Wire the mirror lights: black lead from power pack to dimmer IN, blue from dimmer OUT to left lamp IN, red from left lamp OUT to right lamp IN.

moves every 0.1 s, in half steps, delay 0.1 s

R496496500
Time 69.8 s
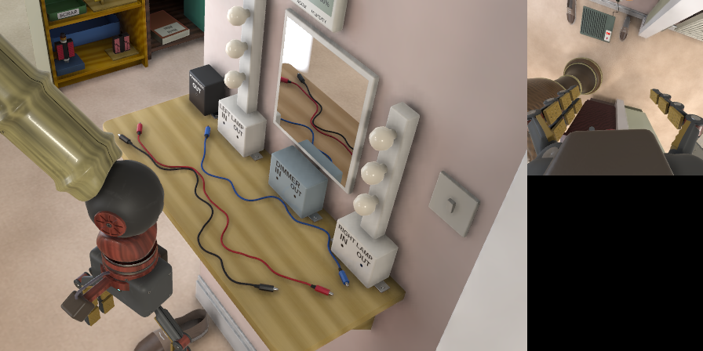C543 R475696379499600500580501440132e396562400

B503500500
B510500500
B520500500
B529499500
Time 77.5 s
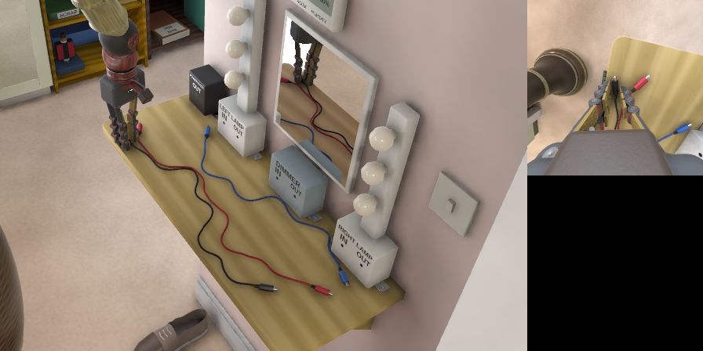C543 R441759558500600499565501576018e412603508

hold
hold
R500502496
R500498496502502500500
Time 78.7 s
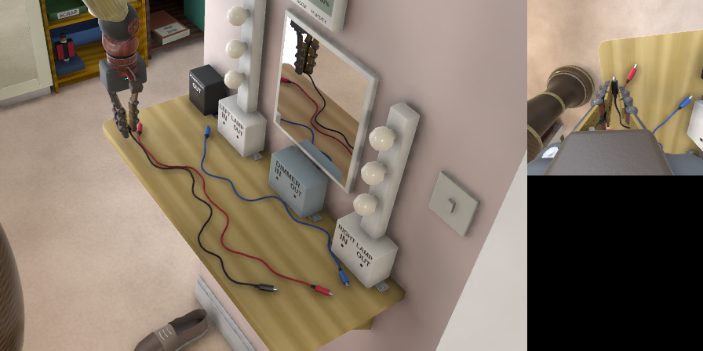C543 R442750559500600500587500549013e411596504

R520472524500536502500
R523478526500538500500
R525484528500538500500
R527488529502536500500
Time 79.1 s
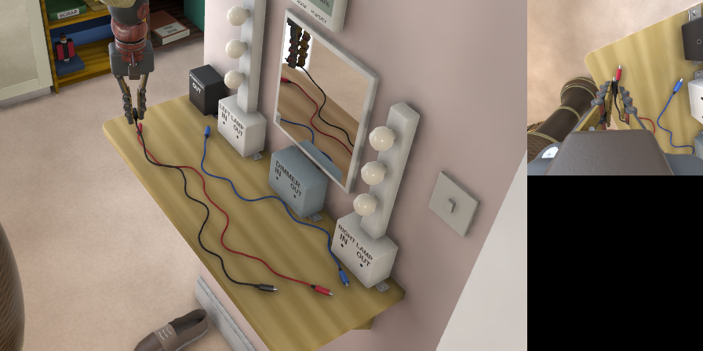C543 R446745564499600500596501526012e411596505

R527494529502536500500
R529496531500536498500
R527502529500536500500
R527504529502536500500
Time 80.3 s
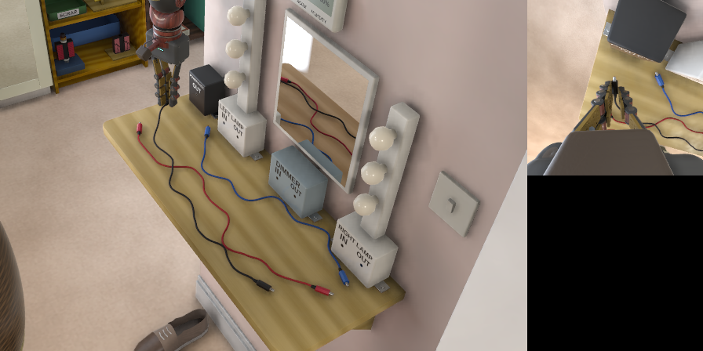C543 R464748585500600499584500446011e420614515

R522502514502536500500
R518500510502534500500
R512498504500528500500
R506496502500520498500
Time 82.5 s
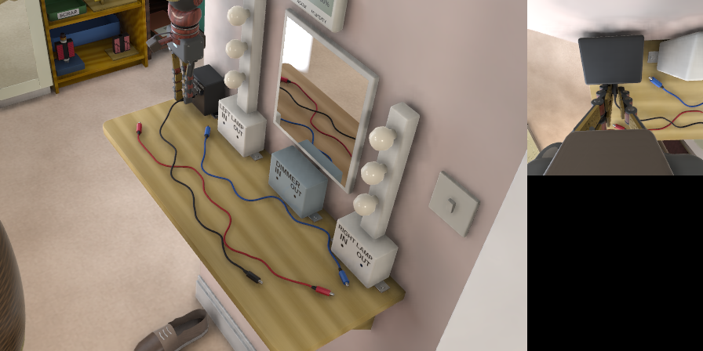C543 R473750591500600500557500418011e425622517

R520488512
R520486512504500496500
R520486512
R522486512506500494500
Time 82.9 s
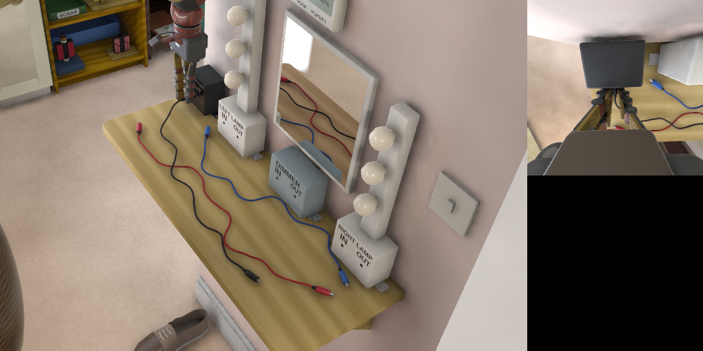C543 R474750592499600500557500418011e426624518

R522484514
hold
R518486510
hold
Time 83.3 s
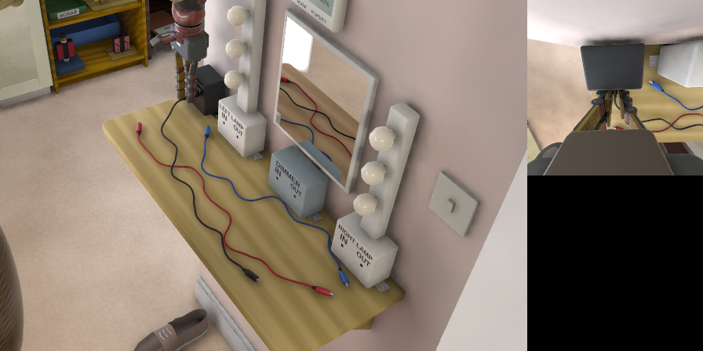C543 R475750593499600500557500418011e426625518

hold
R506492502504500496500
R496496494500500500500
R494498492
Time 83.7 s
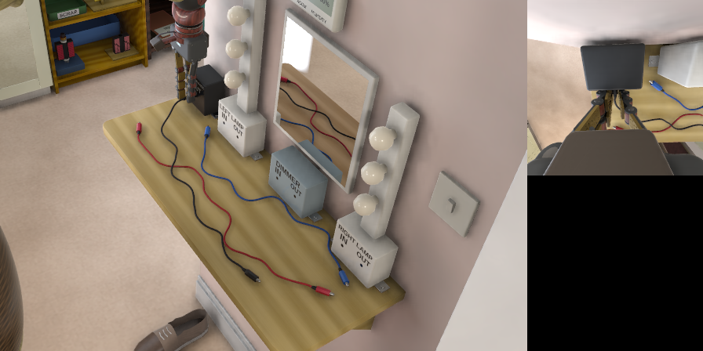C543 R475750593499600500557501418011e426625518

R492498490498500502500
hold
hold
hold
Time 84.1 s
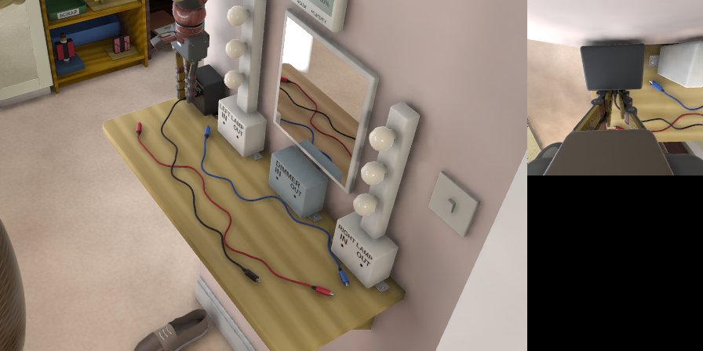C543 R475750593499600500557501418011e426624518

R498496494500500500500
R500494496502500498516
R500496496
R498496496500500500500
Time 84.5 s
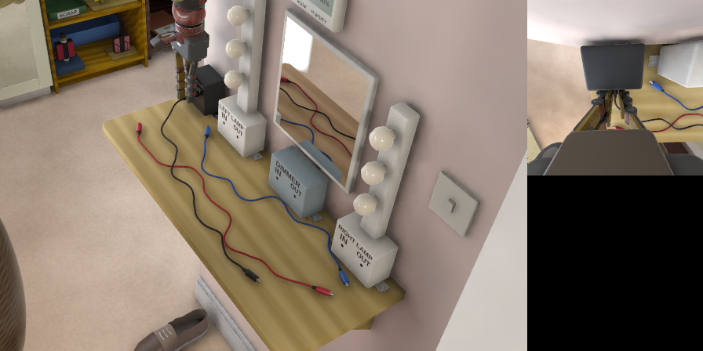C543 R475750593499600500557501418011e426623517

hold
hold
hold
R498494494
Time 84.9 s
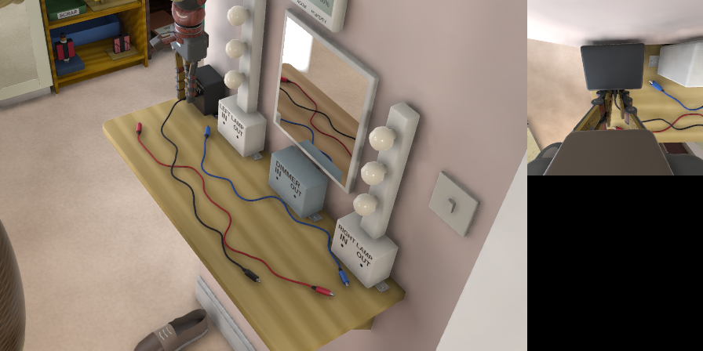C543 R475750593499600500557501418011e426624518

R494482486
R489468474500504500500
R495456446500514500500
R502452416500522500517
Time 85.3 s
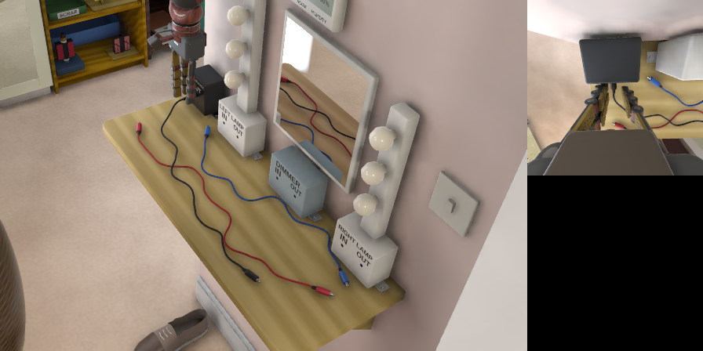C543 R473747590499600500556500417028e424619516

R514462396500528500500
R526472389500530502500
R532482387498530502500
R536486389498530500500
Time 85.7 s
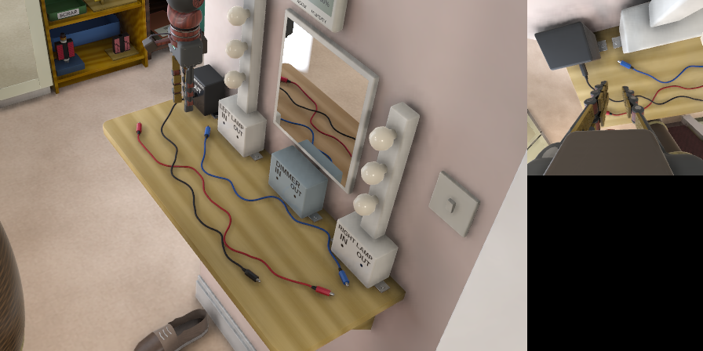C543 R475739570500600501539501408031e425604504

R536490389498530500500
R538490389498530500500
R538492389498532500500
R538494391500532500500
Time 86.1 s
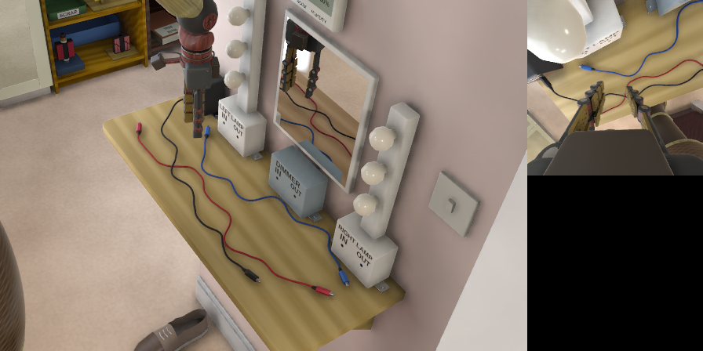C543 R482738550500600501520501402045e429596492

R538496389498530500500
R540494391498530500500
R540494393498530500500
R540498391498530500500
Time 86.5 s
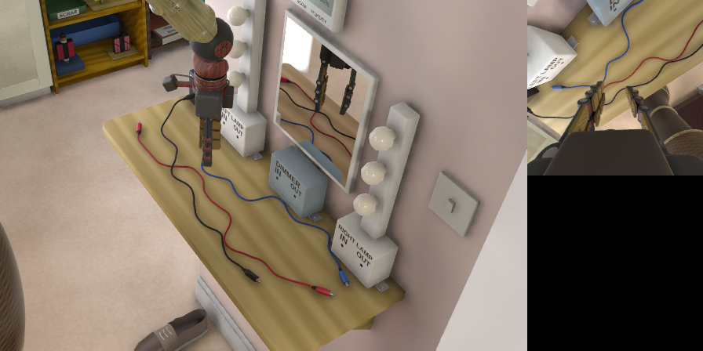C543 R491737526500600501497501400045e434591479

R540498391498530498500
R540498393498530498500
R538500393498530500500
R538502393498532500500
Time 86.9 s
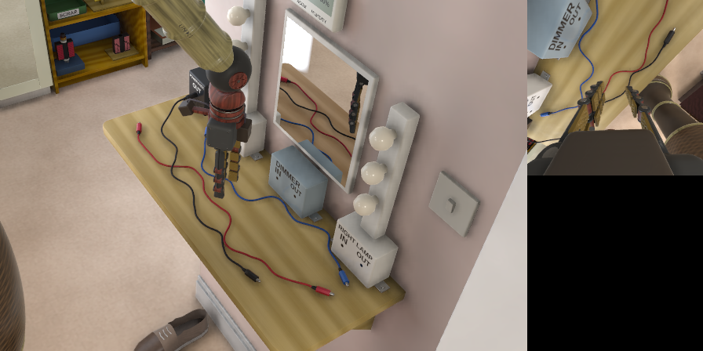C543 R501737500500600501472501404045e439589467

R540504393498532500500
R540506395498530498500
R536512399498530498500
R530518411498528498500
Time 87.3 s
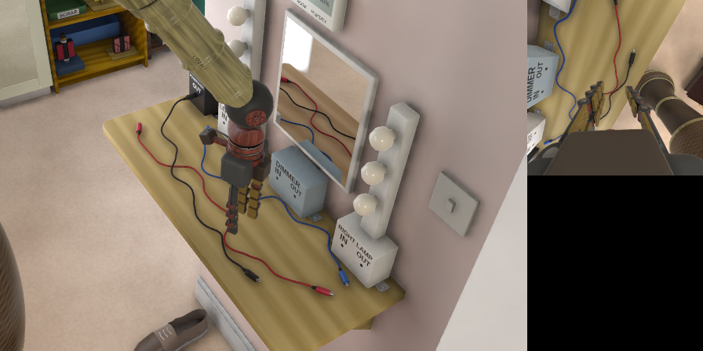C543 R509738480499600501453500412044e444590455

R521522440498522500500
R509520470498516500500
R500512492
R498502500500502498500
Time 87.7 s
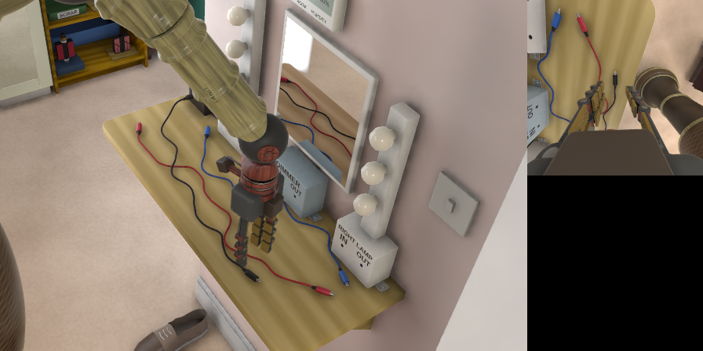C543 R515744463499600500436500423045e449594449

hold
hold
hold
R498496500
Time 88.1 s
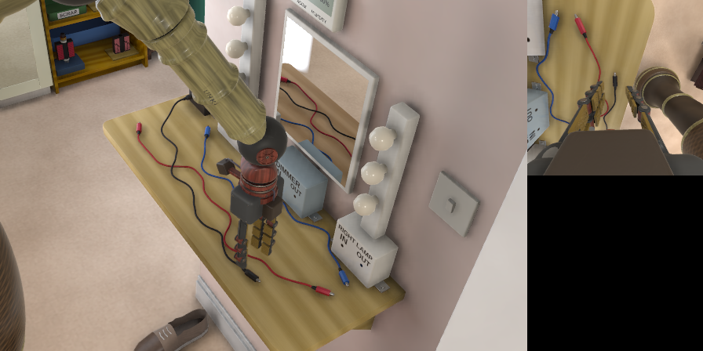C543 R515744463500600500435500424045e449594449

R496496502
R494496504
hold
hold
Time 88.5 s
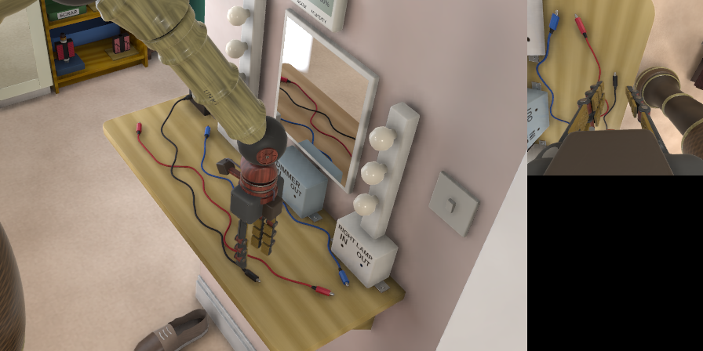C543 R515744464500600500435500424045e449594449

hold
R498504500500500500477
R496516500
R494530500500502500500
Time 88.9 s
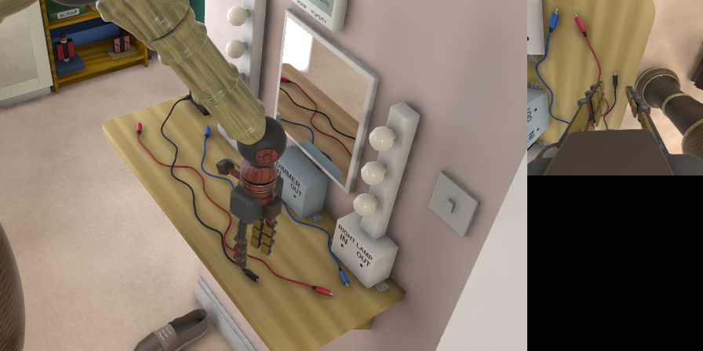C543 R515745464500600500435500424044e449595449

R494540500
R494542500
R496536500
R496526500
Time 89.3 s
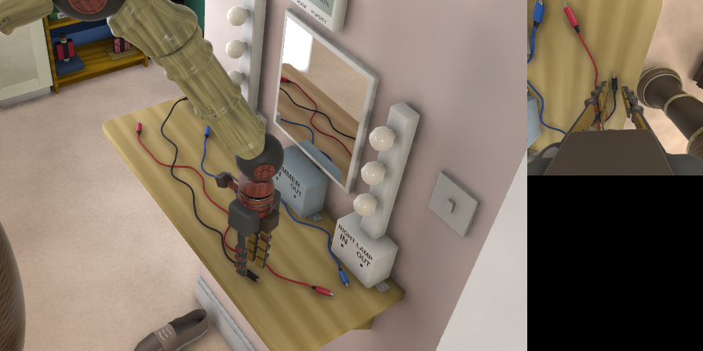C543 R514753464499600500435500424028e453600450

R496520500
R496514500
R496510500
hold
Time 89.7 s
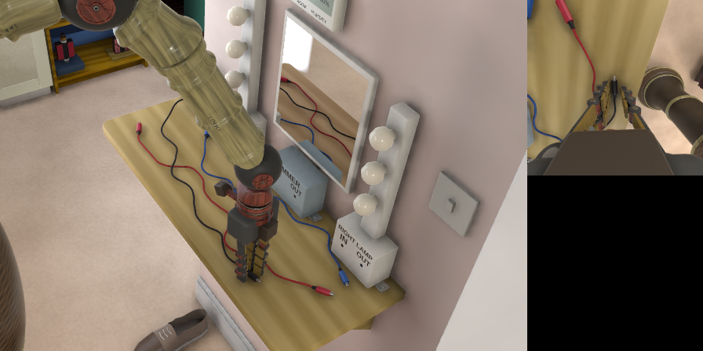C543 R514759464499600500435500424022e455604450

hold
hold
R498500500500500498478
hold
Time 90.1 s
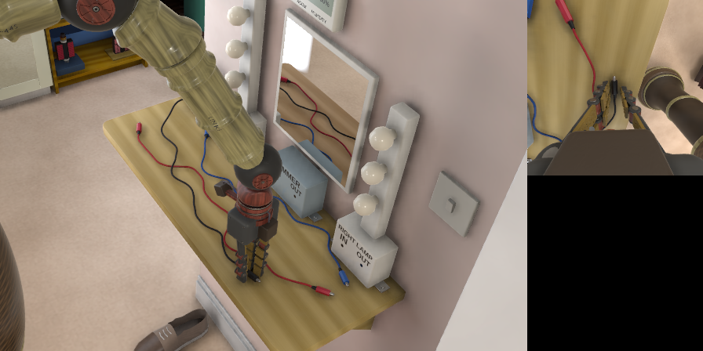C543 R514759464500600500435500424022e455604451

hold
hold
R498500500
hold
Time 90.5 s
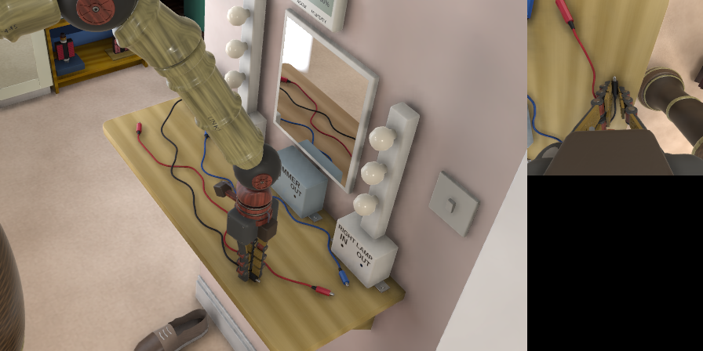C543 R514759464500600500435500424012e455604451

hold
hold
R498496500
R498490500
R496478500500496500500
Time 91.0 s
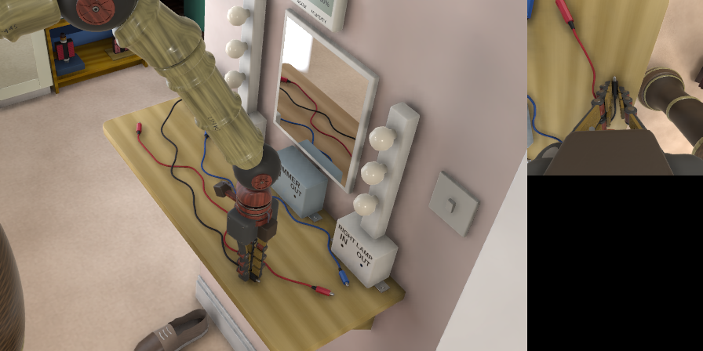C543 R514759464500600500435500424011e455604451

R494464502500484500500
R494452508500474500500
R496444520500466500500
R497444536500462500500
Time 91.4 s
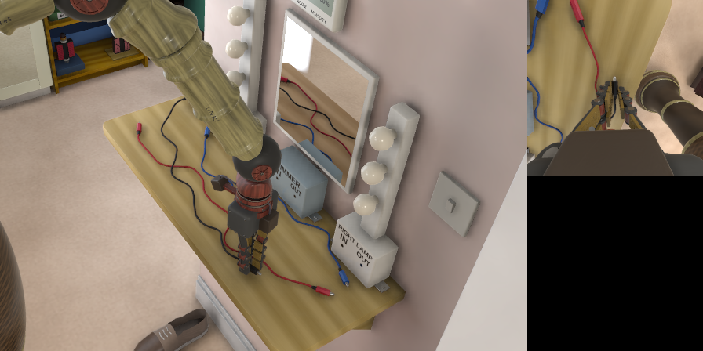C543 R514753465501600500443500418011e452600450

R495452554500462500500
R495466566500462502500
R495478574500462500500
R493488574500462500500
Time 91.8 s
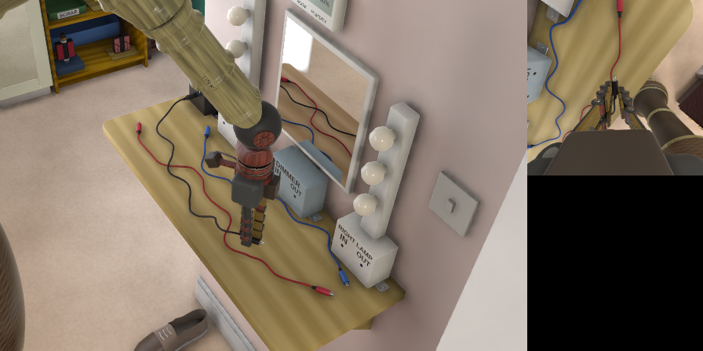C543 R514744474500600500465500406011e448595455

R493494574500462500500
R495500574500462500500
R498506576502462500500
R500510576502462500500
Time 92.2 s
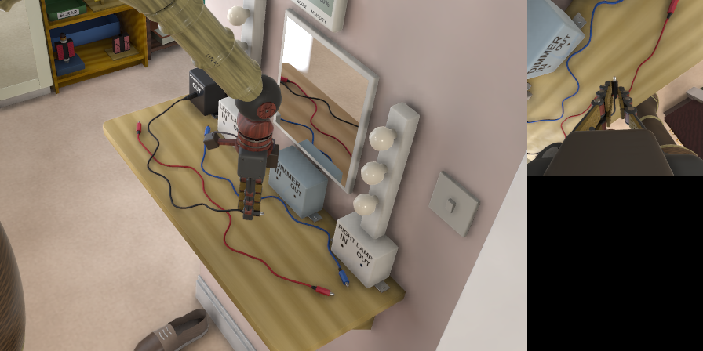C543 R513743490500600499493499400011e447597464

R501514574502462500500
R507516568502462498500
R513518560502462498500
R517514548500462500500
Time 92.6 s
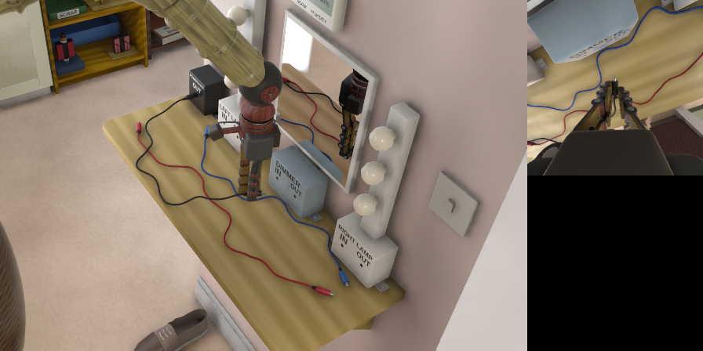C543 R515747508500600500525500403011e448603473

R519508536500462500500
R518502524502466498500
R510500512502474498500
R504496506502486498500
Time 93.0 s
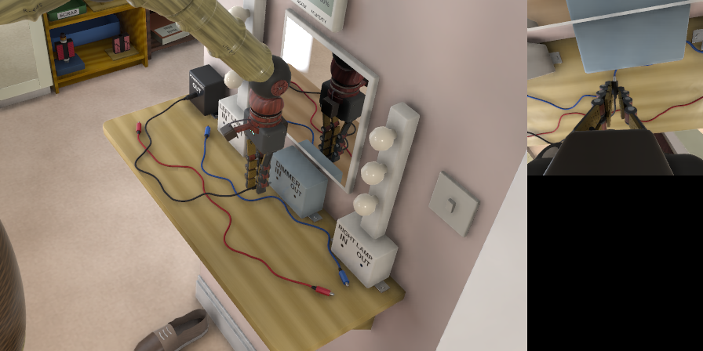C543 R519750516500600500551500414011e451609478

R498496502500494500500
hold
hold
hold
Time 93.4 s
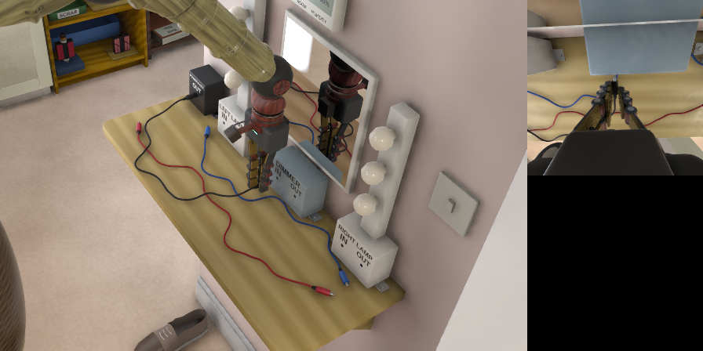C543 R520750517500600500557500418011e451610478

R504496502
R510494506
R510494508500498498500
R508496508
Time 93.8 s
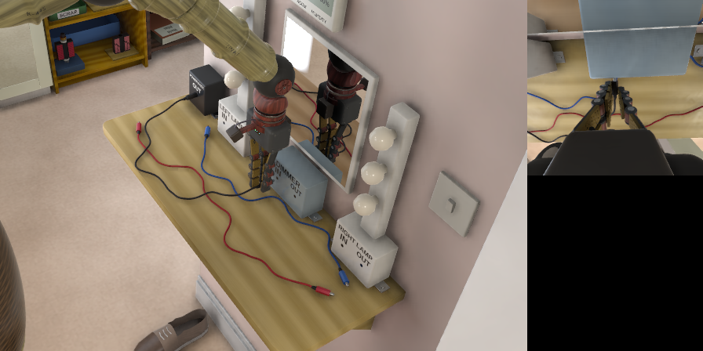C543 R521750518500600500557500418011e452611478

R508496510
R512492510502500498500
R516490512504500496500
R518490512
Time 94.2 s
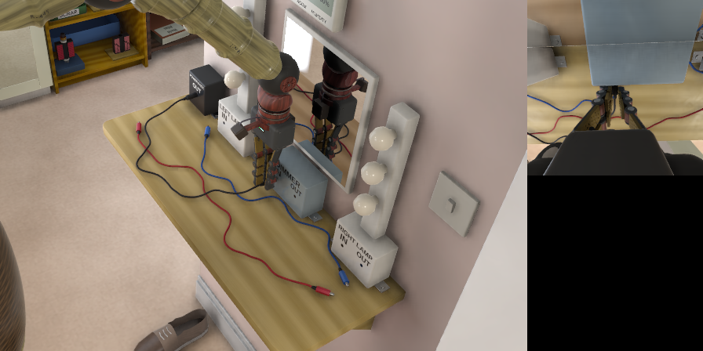C543 R523750520500600500558500418011e453613479

R520490514502502494500
R522488514
R518488512504500494500
R518488512
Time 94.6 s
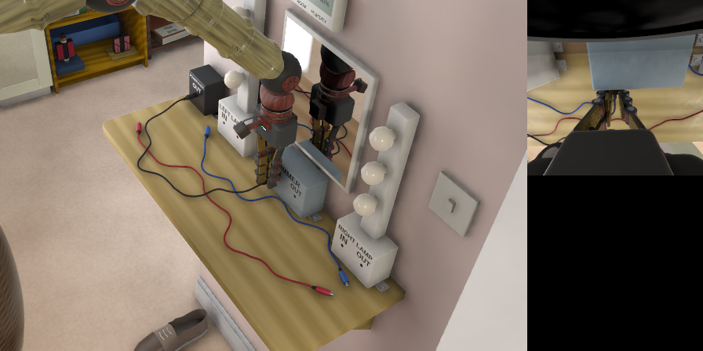C543 R524750521500600500557500418011e454615480

hold
hold
R508492504502500496500
R498496498500500498500
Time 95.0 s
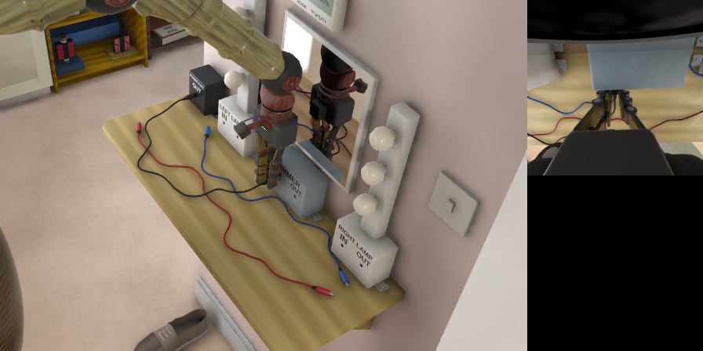C543 R524750520500600500558500418011e454615480

R494496496500500500500
R492498496
hold
hold
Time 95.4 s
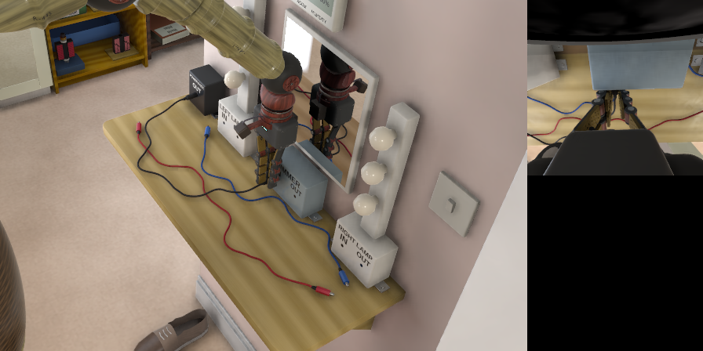C543 R524750520500600500558500418011e453614480

hold
R498496498
R500494500500502500517
hold
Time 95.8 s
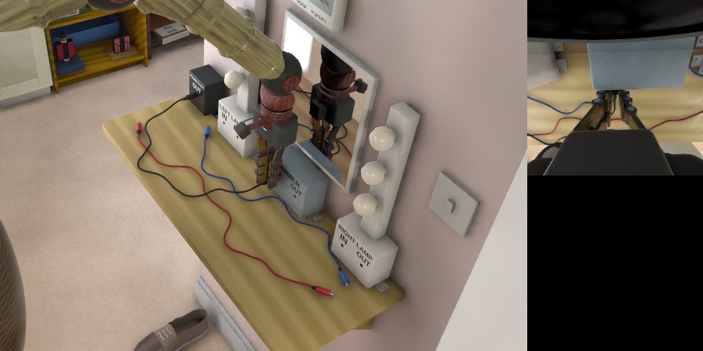C543 R524750520500600500558500418011e453613480

R498496498
hold
R496496500
hold
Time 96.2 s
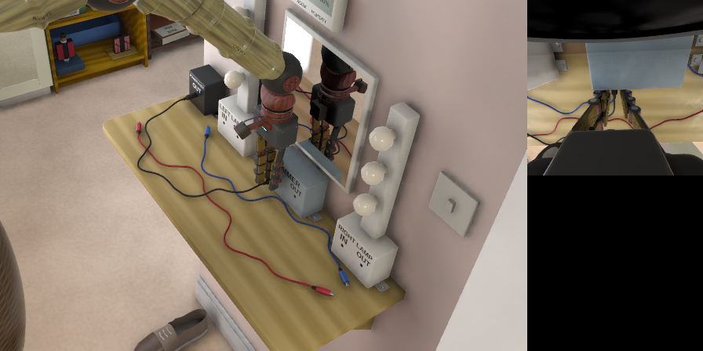C543 R525750520500600500557500418025e453614479

R494494500
R488484494500498500500
R476472490500496500500
R452456493498486498500
